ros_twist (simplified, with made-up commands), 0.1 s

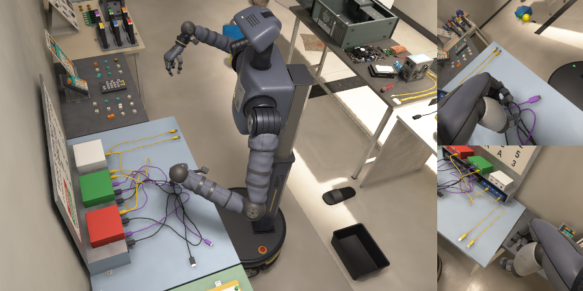R 366 -397 289, -7 18 -98, 90 43 1, 12, tips 15 27 125, 15 66 126, 6 43 74, -10 40 66, -21 39 59. L 349 159 118, -9 0 -100, -3 100 0, 15, tips 15 -25 124, 15 -68 126, 7 -44 74, -10 -41 66, -21 -39 60. Base. Camera 391 1131 1423, -12 -66 -74, -99 12 5

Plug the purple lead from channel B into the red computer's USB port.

right_twist: {linear: {x: 0.000, y: 0.000, z: 0.000}, angular: {x: 0.00, y: 0.00, z: 0.00}}
right_gripper: {position: 0.012}
right_thumb: {thumb_x: 0.000, thumb_y: 0.000, thumb_z: 0.000}
right_index: {index_x: 0.000, index_y: 0.000, index_z: 0.000}
right_middle: {middle_x: 0.000, middle_y: 0.000, middle_z: 0.000}
right_ring: {ring_x: 0.000, ring_y: 0.000, ring_z: 0.000}
right_little: {little_x: 0.000, little_y: 0.000, little_z: 0.000}
left_twist: {linear: {x: -0.010, y: -0.115, z: -0.158}, angular: {x: 0.01, y: -0.05, z: -0.54}}
left_gripper: {position: 0.015}
left_thumb: {thumb_x: 0.000, thumb_y: 0.000, thumb_z: 0.000}
left_index: {index_x: 0.000, index_y: 0.000, index_z: 0.000}
left_middle: {middle_x: 0.000, middle_y: 0.000, middle_z: 0.000}
left_ring: {ring_x: 0.000, ring_y: 0.000, ring_z: 0.000}
left_little: {little_x: 0.000, little_y: 0.000, little_z: 0.000}
cmd_vel: {linear: {x: 0.000, y: 0.000}, angular: {z: 0.00}}
